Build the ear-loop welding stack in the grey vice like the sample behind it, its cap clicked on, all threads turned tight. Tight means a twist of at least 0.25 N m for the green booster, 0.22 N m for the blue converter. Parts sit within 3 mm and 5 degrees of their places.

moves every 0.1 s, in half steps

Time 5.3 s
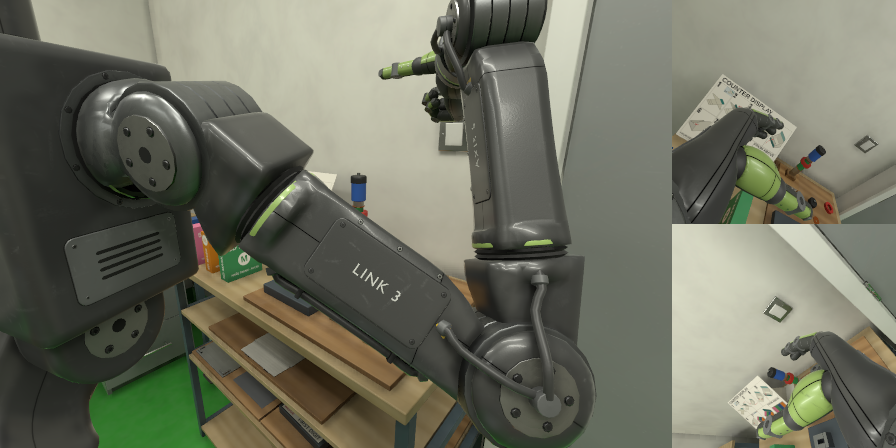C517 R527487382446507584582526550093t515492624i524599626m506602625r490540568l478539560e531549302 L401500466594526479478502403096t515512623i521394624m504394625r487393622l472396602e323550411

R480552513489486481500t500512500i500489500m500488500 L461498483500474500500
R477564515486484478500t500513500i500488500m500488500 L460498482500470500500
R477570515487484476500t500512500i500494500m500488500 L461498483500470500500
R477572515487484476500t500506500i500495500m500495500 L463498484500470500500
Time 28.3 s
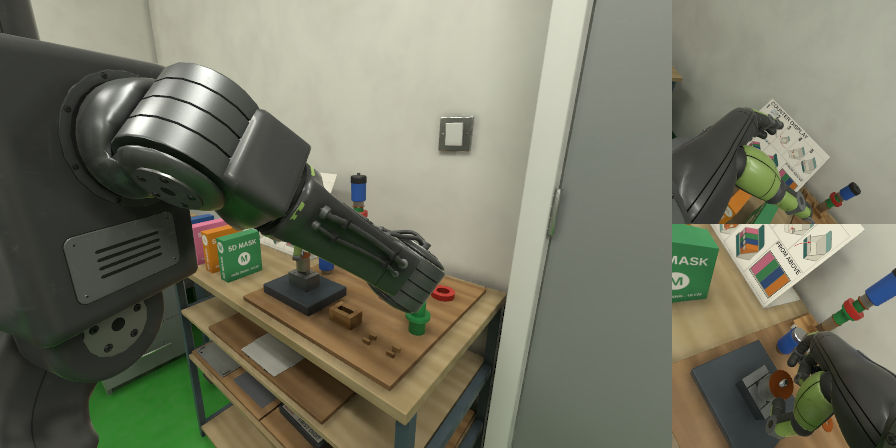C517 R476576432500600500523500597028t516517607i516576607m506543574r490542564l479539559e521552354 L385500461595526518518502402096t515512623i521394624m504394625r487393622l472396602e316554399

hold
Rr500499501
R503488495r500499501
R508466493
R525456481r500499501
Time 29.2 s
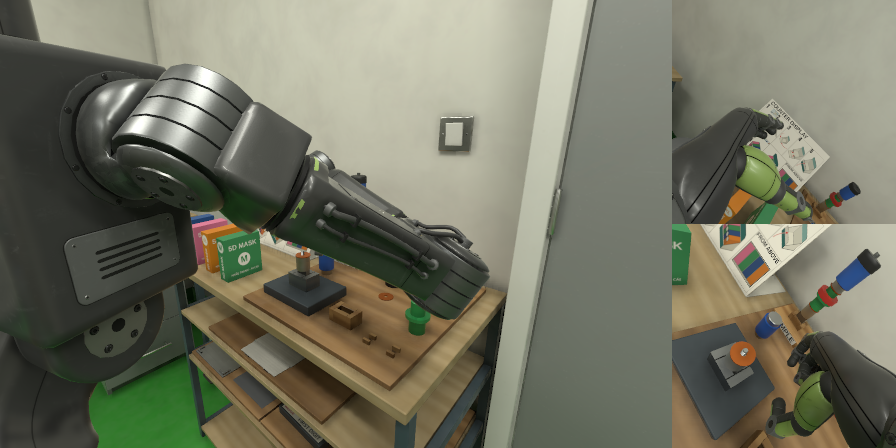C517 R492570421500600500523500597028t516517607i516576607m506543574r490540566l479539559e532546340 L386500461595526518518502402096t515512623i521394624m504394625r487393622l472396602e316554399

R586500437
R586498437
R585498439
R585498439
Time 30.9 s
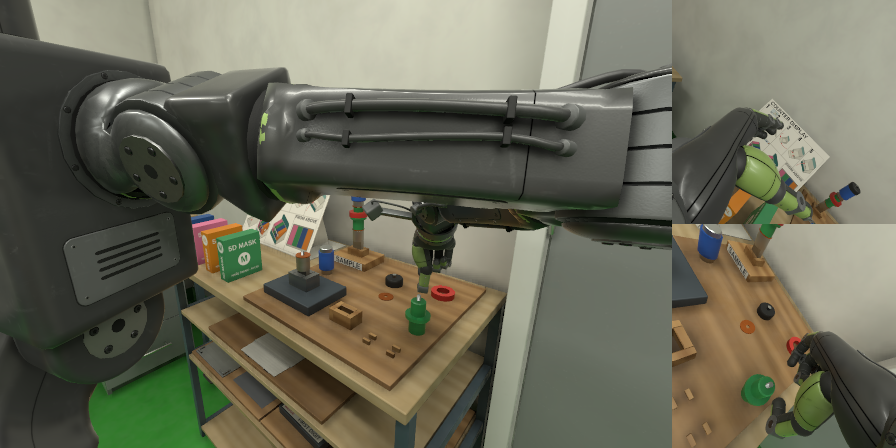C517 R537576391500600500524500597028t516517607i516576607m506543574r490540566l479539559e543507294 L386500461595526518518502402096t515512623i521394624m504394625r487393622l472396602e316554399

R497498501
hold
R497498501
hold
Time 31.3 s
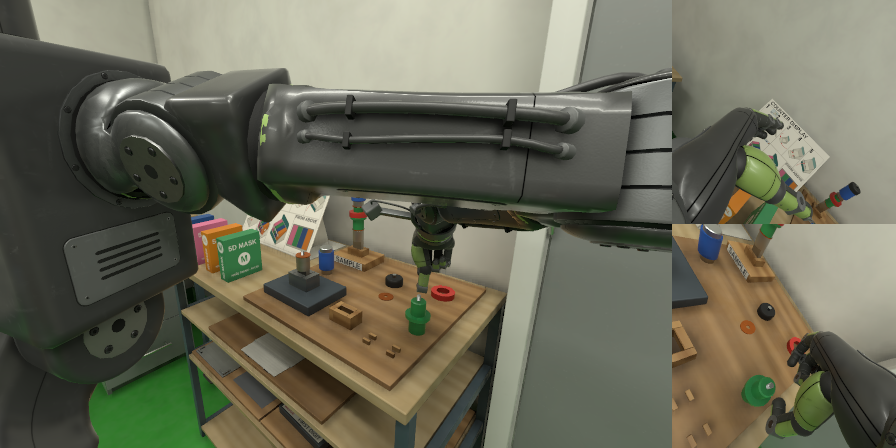C517 R537576392500600500524500597028t516517607i516576607m506543574r490540566l479539559e543508295 L386500461595526518518502402096t515512623i521394624m504394625r487393622l472396602e316554399

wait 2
Rt501499503i500503505m500500503
Rt502492512i501511514m499503520
Rt501482517i502522517m499522541
Rt498475513i507521512m500547546
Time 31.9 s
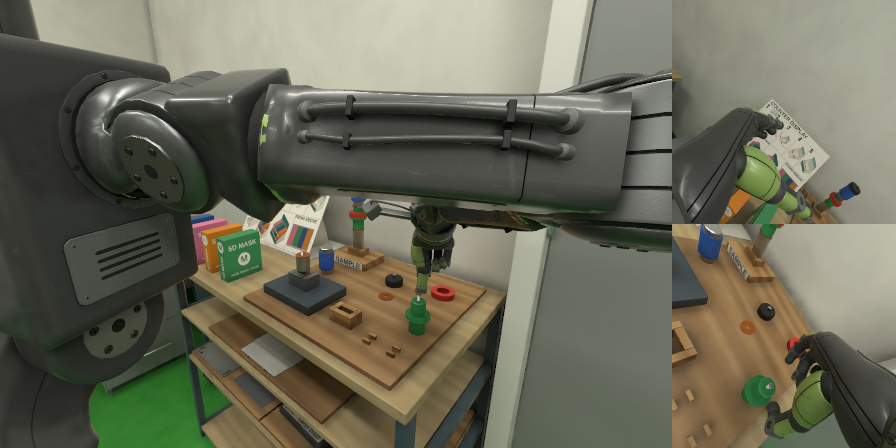C517 R537576392500600500524500597043t518509618i517589622m505546595r490540566l479539559e543508295 L386500461595526518518502402096t515512623i521394624m504394625r487393622l472396602e316554399

Rt498479505i506516503m501559530
Rt499489499i505507499m501539510
Rt499495499m501522500
hold
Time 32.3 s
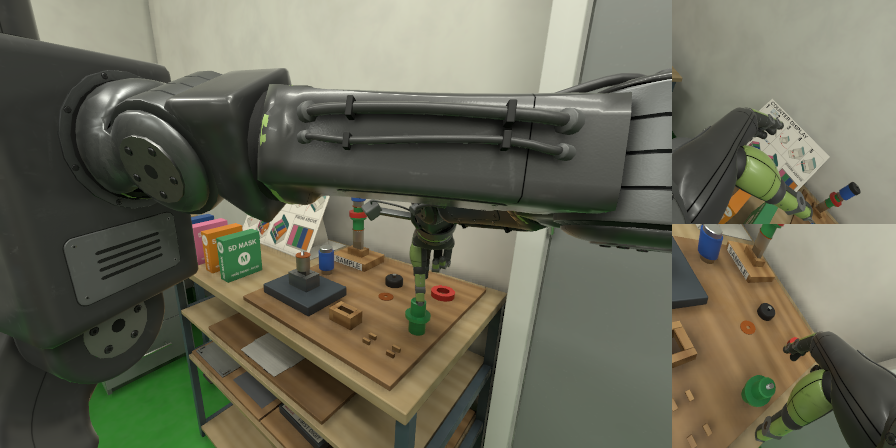C517 R537576392500600500524500597096t516489623i523604625m506602625r490540566l479539559e543508295 L386500461595526518518502402096t515512623i521394624m504394625r487393622l472396602e316554399

hold
R498510499t500512501i500492500m500488500
R498524499t500514502i500489500m500488500
R498530499t500514501m500488500
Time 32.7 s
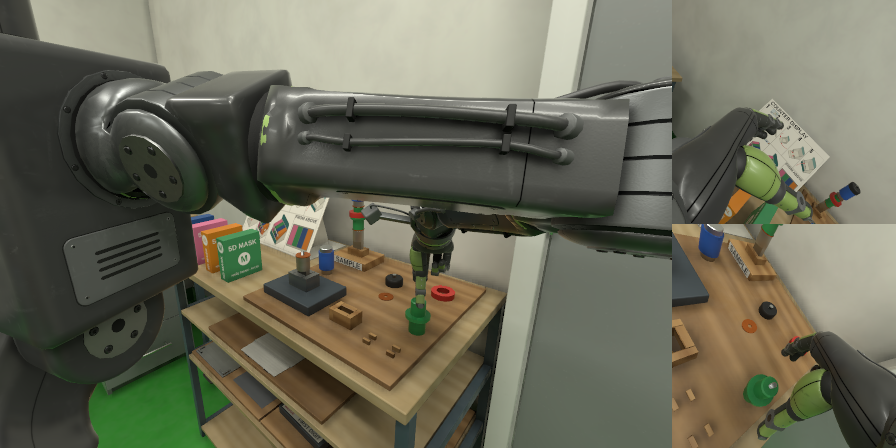C517 R536578392500600500524500597086t515495624i523596626m506597625r490540566l479539559e543509295 L386500461595526518518502402096t515512623i521394624m504394625r487393622l472396602e316554399

R498532499i501491500m500490500
R498532499i501495500m500495500
R498530499i500495500m500495500
R499530497t500502498
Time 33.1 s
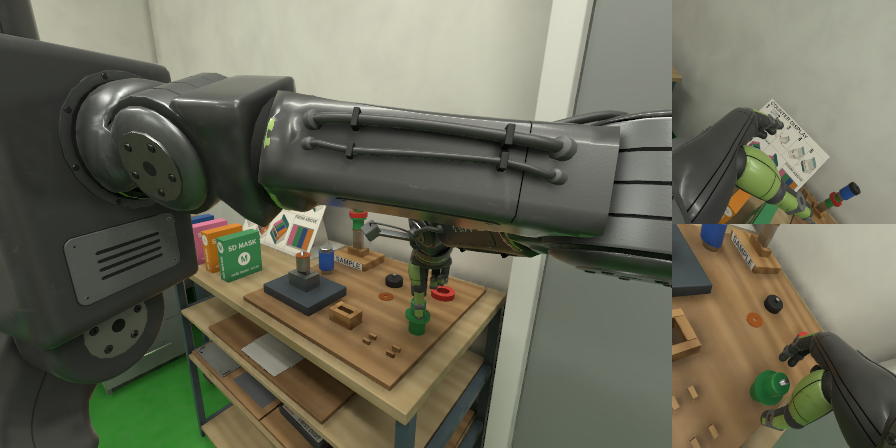C517 R536585392500600500524500597069t515504625i524587625m506589625r490540566l479539559e543513296 L386500461595526518518502402096t515512623i521394624m504394625r487393622l472396602e316554399

R499528497t501500500i500497500m500495500
R500522500t501514500i499490499m500489498r500501498l500501499
R500516500t500504500i500498500m500498500r500501500l500501500
R498508499t500519498i500492500m500493499r500500498l500501499
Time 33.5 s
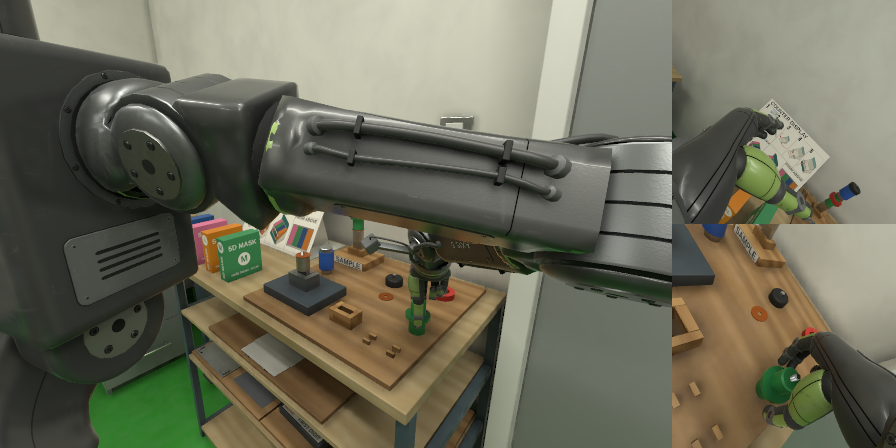C517 R536591392500600500524500597053t516512625i523580625m506580624r490541565l478539559e542516297 L386500461595526518518502402096t515512623i521394624m504394625r487393622l472396602e316554399

Rt499497500i501504501m500504501r500500501l500500501
Ri500503500
Rt500497500i500499500m500496501
Rt500500499i500500499m500495500
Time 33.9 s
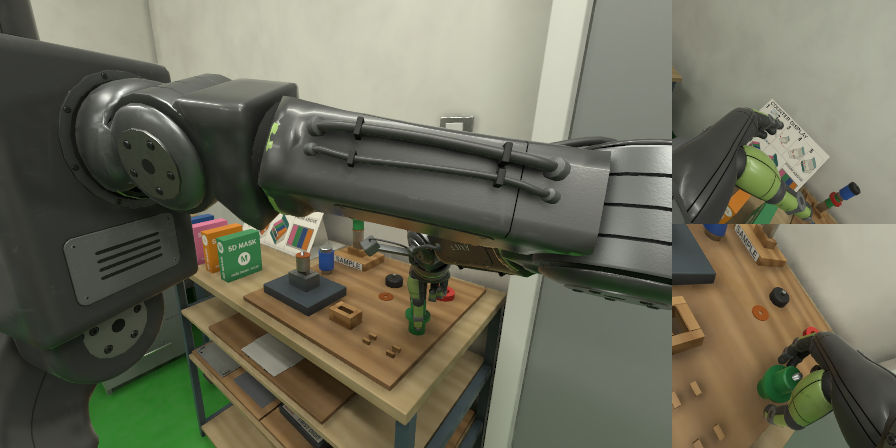C517 R536591392500600500524500597056t515511625i524582626m506582625r490541566l478539559e542517297 L386500461595526518518502402096t515512623i521394624m504394625r487393622l472396602e316554399

Rt500500499i500501500m500495500
Rt500498500m500495500
Rt501515499i499492500m500493499r500500499l501500499
Rt502530495i499483498m500487496r500500497l501500497
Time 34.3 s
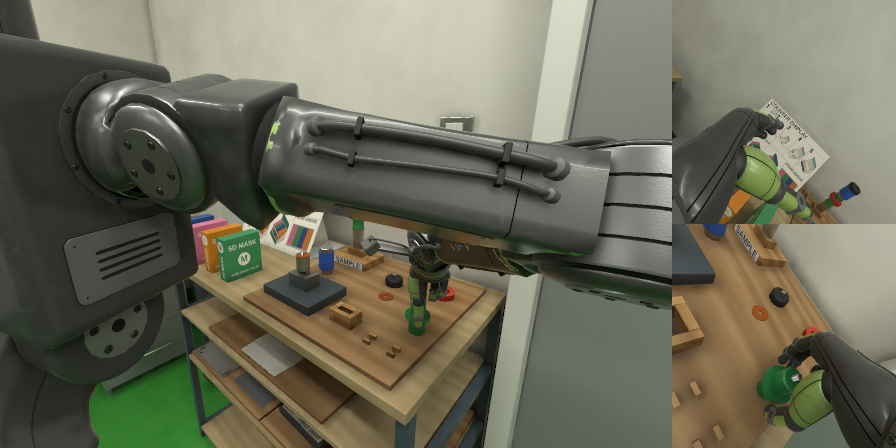C517 R536591392500600500524500597049t515514624i523582626m506575626r490541566l478539559e542517297 L386500461595526518518502402096t515512623i521394624m504394625r487393622l472396602e316554399

Rt503539489i499479496m499484494
Rm499482493r500500497
Rt503537488i498481496m499479493r500500497l501500498
Rt502535489i498482496l501500498
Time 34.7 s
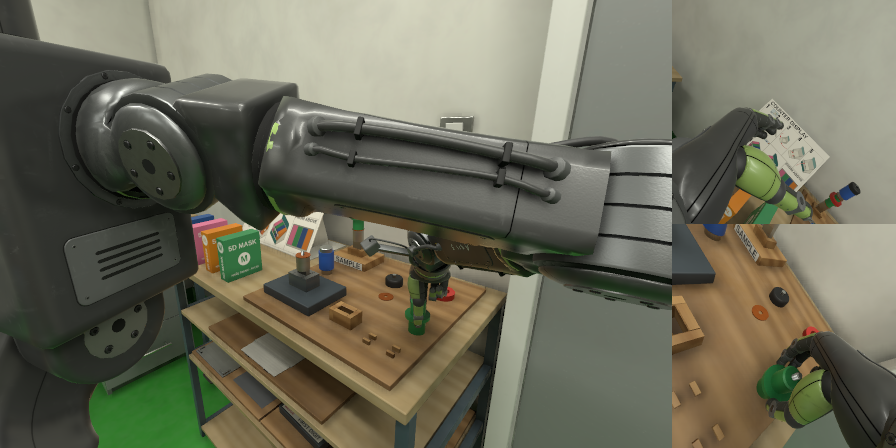C517 R536591392500600500524500597041t516519624i524576625m505575625r490541562l479539556e542517297 L386500461595526518518502402096t515512623i521394624m504394625r487393622l472396602e316554399

Rt502532491i498484497m500481494r500500497l500500498
Rt501526493i498487498m501486496r500500497l500500498
Rt500518496i499491499m501490498l500500498
R498496499500498500500t500511498i499495500m501494499r500501497l500501498
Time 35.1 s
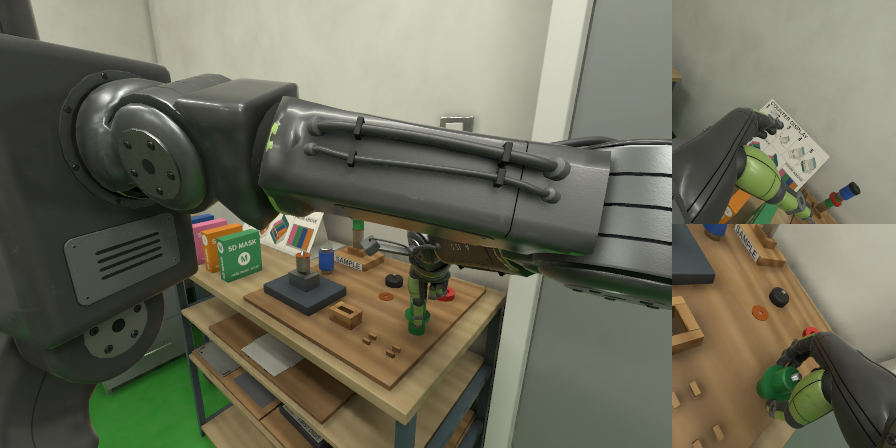C517 R536591392500600500524500597042t515518624i524576625m506575625r490540559l479539554e542517297 L386500461595526518518502402096t515512623i521394624m504394625r487393622l472396602e316554399

R491478505t500509499l500501498
R480458513500496500500t500509499i499495499m500492498
R454448531500488500500t500513498i499494499m500491497r499501499l500501499
R426452546500482500500t501519497i499492499m500490497
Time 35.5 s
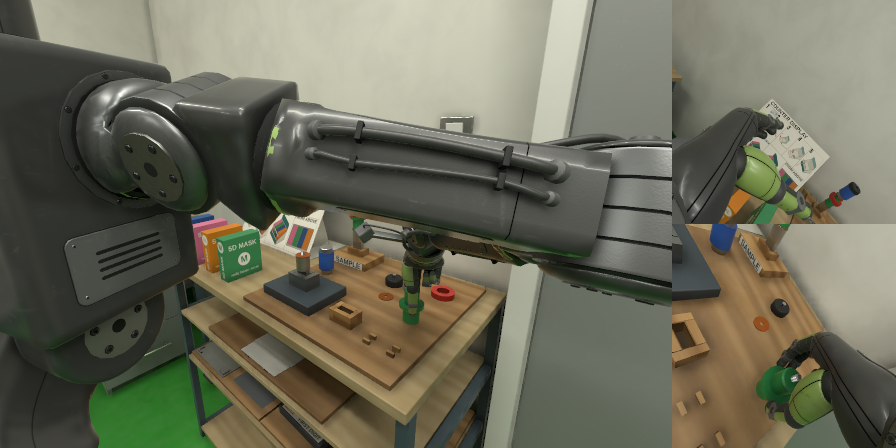C517 R531585395500600500519500598043t515516625i523576625m506574625r490541557l479541552e543518298 L386500461595526518518502402096t515512623i521394624m504394625r487393622l472396602e316554399

R415454556500480500500t502524495i499491499m500488497r499502499l500501499
R415454556500480500500t502525494i499490498m500488496
R415454556500478500500
R416456554500478500500t501522495i499490498
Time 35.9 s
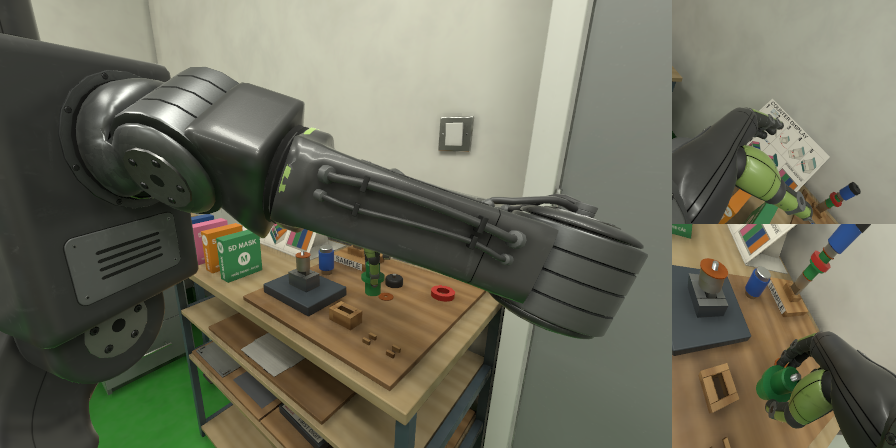C517 R513575407500600500503500600042t515518624i524576625m506574625r490543556l478542551e542531312 L386500461595526518518502402096t515512623i521394624m504394625r487393622l472396602e316554399

R416456554502480501500
R416456554502480501500t501521496i499491499m500488497
R416454554500480500500
R416456554499480502500
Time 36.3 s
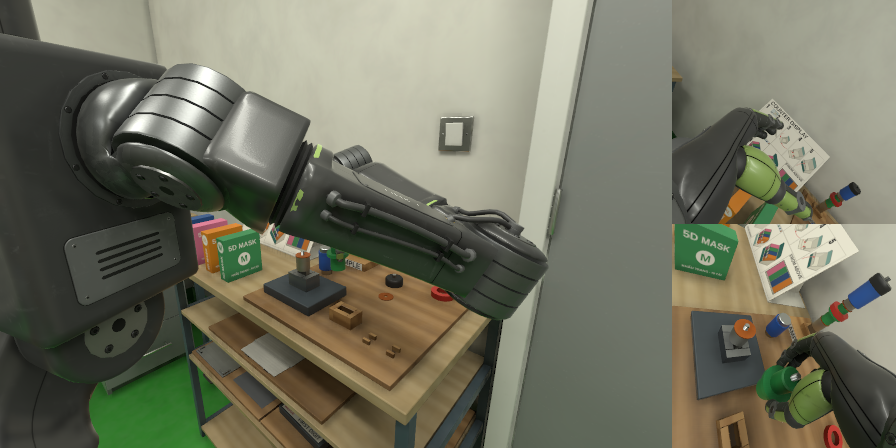C517 R497567417500600500490500599043t515518624i524576625m507575626r490543556l478542551e538539333 L386500461595526518518502402096t515512623i521394624m504394625r487393622l472396602e316554399

R416456554500480500500
R420458550502480501500t501519496m499489496
R439478539502484501500i499492498
R459500525502490501500m500490497
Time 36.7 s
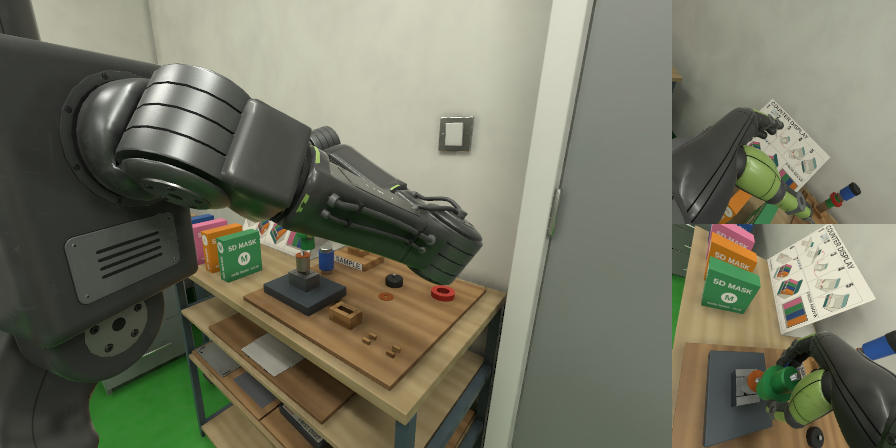C517 R478559429500600500474500596043t515517624i524576626m506574625r490543556l478542551e531540353 L385500462595526518518502402096t515512623i521394624m504394625r487393622l472396602e316554399

R482506509m500490497
R496500500500498500500t501522496i499491499m500489497
Rt501523495i499490499m500488497
hold
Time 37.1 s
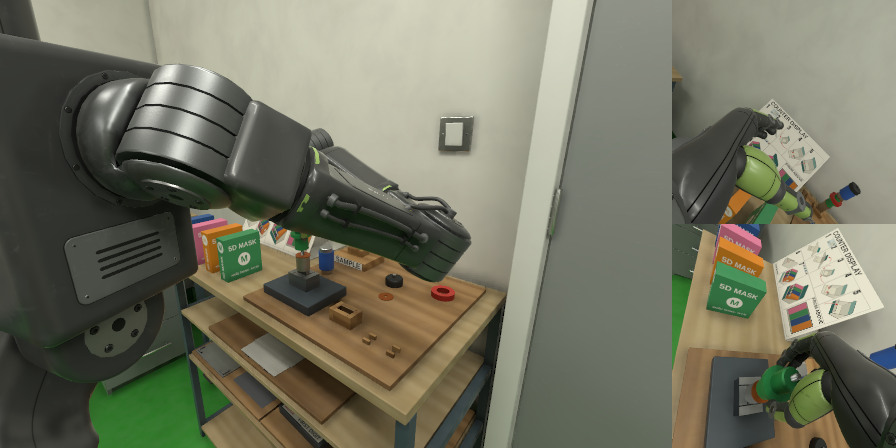C517 R475560431500600500471500596042t515518624i524576625m506575625r490543556l478542551e529540355 L386500461595526518518502402096t515512623i521394624m504394625r487393622l472396602e316554399

hold
hold
R504498497t501521495i499491498
Rt501520496m500489497
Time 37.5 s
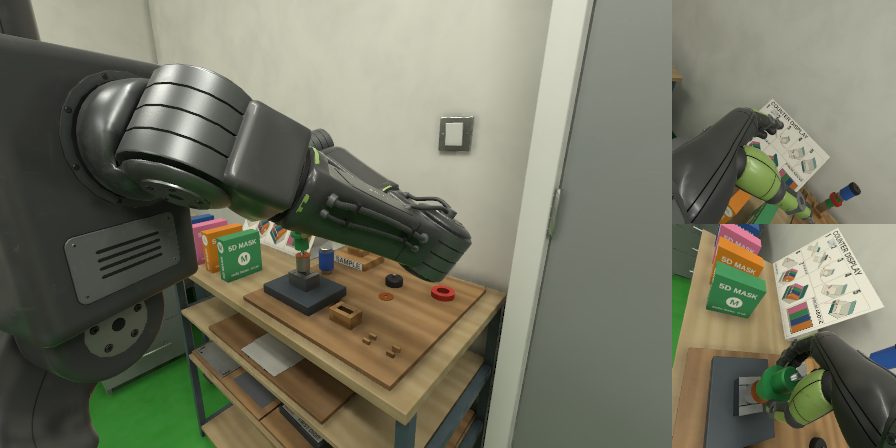C517 R475560431500600500471500596042t515518624i524576625m506575626r490543556l478542551e529540355 L385500462595526518518502402096t515512623i521394624m504394625r487393622l472396602e316554399

hold
hold
R502502496
R502508496
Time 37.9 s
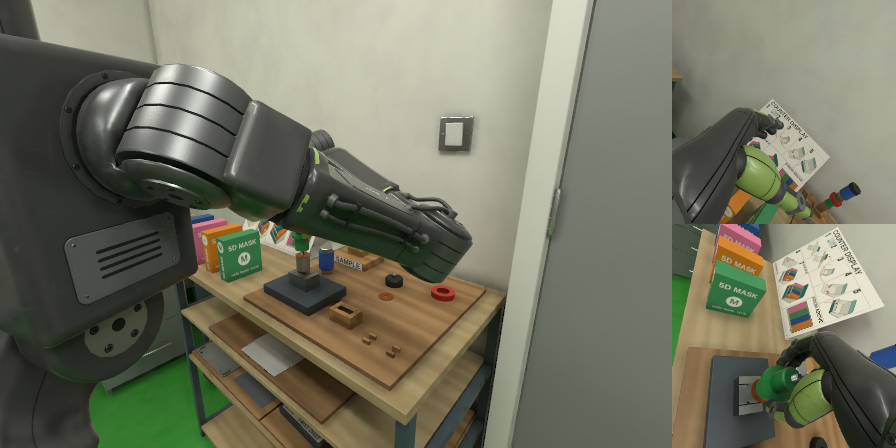C517 R476561431500600500471500596043t515518624i524576625m507575626r490543556l478542551e530540354 L385500462595526518518502402096t515512623i521394624m504394625r487393622l472396602e316554399

R502512496e493514496
R501512498500504500500t502521496m499488497e493516496
R501506498500522500500
R500500496500546500500
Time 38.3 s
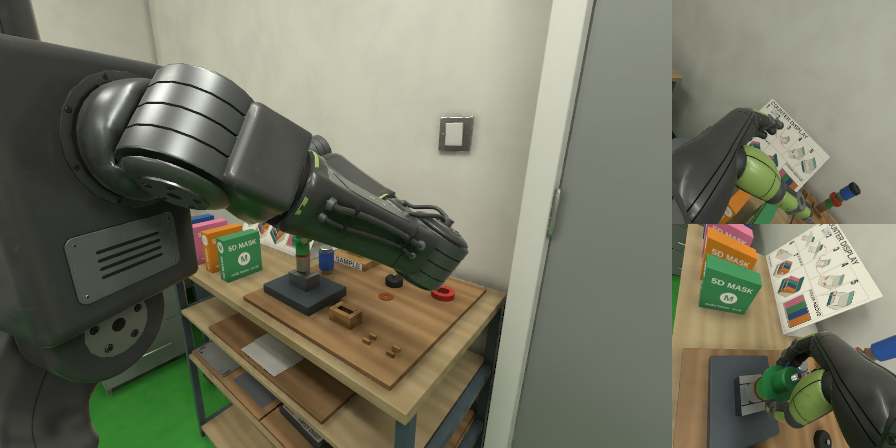C517 R476563431500600500483500599042t515518624i524576625m506575626r490543556l478542551e528543354 L386500461595526518518502402096t515512623i521394624m504394625r487393622l472396602e316554399

R500500496500574500500
R499500497500596500500e468500551
R499500497500606500500e473468569
R499498497501606498500e475444579
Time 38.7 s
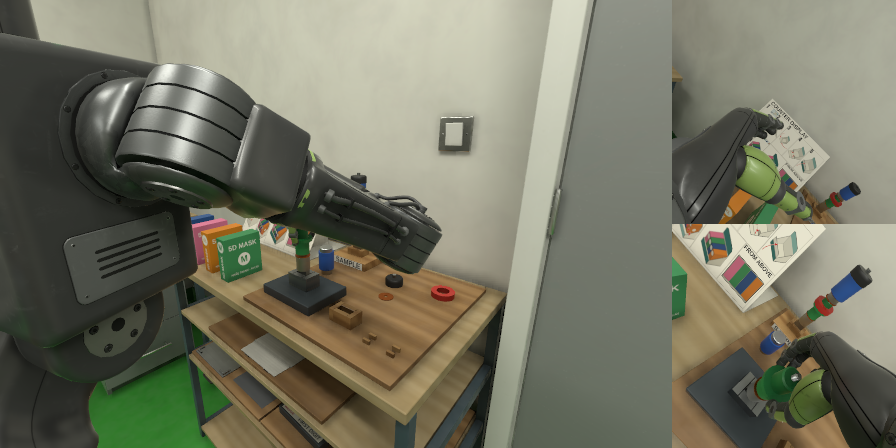C517 R475563431499600500551501586042t515518624i524576625m506575626r490543556l478542551e523541364 L385500461595526518518502402096t515512623i521394624m504394625r487393622l472396602e316554399

R499498497501596498500e478418581
R498498499500582500500e488382574
R501498498500580500500e482364569
R504496497500594500500e459368567
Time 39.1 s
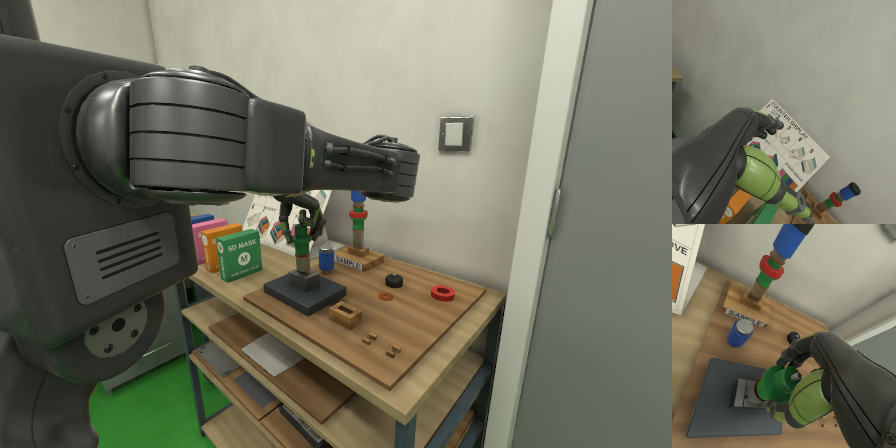C517 R475563431500600500593500538042t515518624i524576625m506575626r490543556l478542551e518519380 L386500461595526518518502402096t515512623i521394624m504394625r487393622l472396602e316554399

R504496497500604500500e445390558
R503496499499608502500e440422546 Le500502500
R502496496499608502500e442442536
R502496496499608502500e447444527
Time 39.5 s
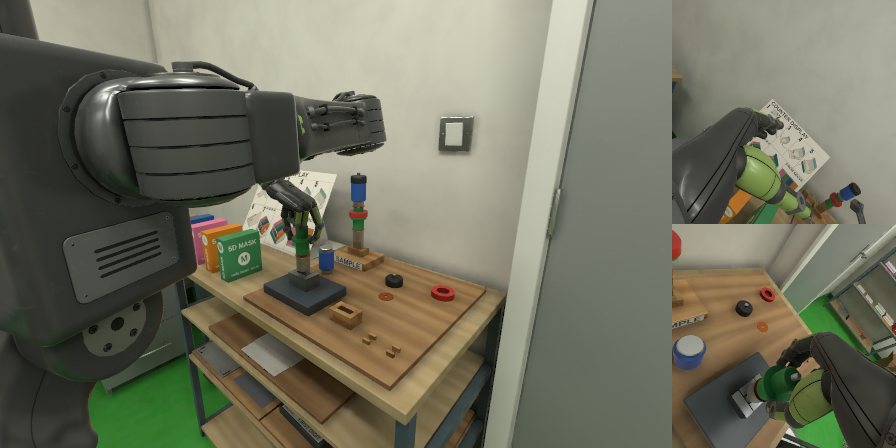C517 R475563431500600500592500460042t515518624i524576625m506575626r490543556l478542551e507501389 L385500462595526518518502402096t515512623i521394624m504394625r487393622l472396602e317554399

R502496496502608501500e448446524
R501496498502610501500e459460516
R501496498501602503500t502514498i499494499m500493498
R501496498501582503500t500503500i500499500m500498500
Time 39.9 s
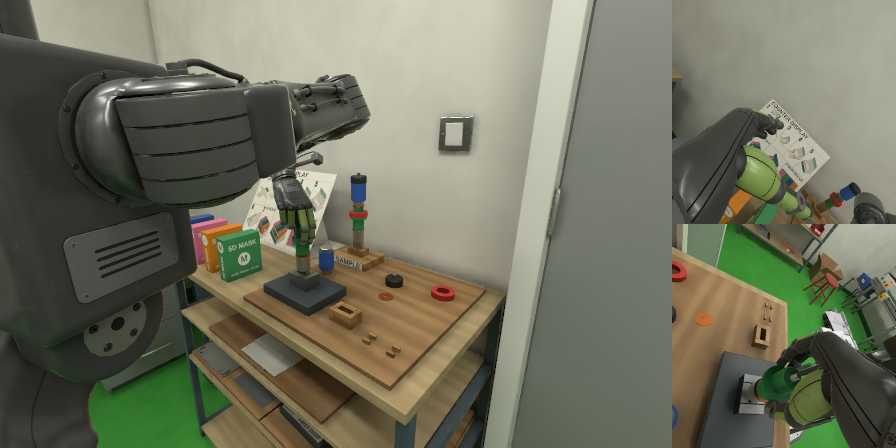C517 R475563431500600500538500408043t515517625i524576625m506575626r490543556l478542551e499494392 L385500462595526518518502402096t515512623i521394624m504394625r487393622l472396602e317554399

R502498496499556502500t500499500i500501500m500501500
R502498496500528500500
hold
hold
